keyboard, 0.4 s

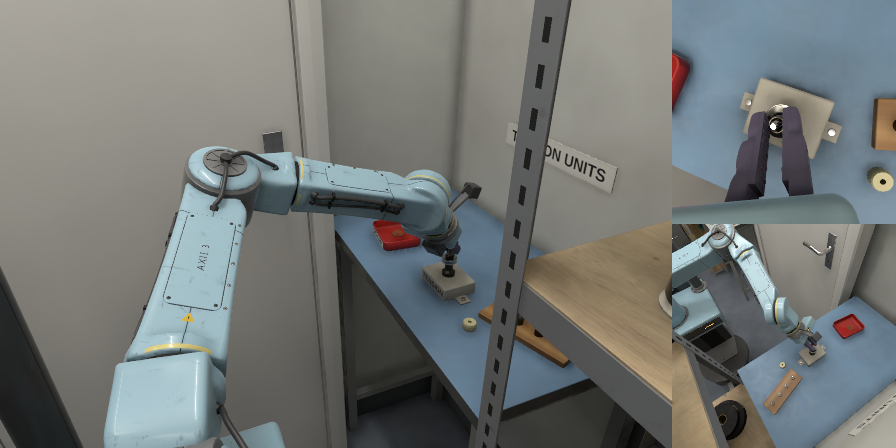R 201 515 810, 41 78 48, 76 0 -65, 12. Camera 609, -2 49 87, 100 5 0

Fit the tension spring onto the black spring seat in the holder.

> d1 s1 z15
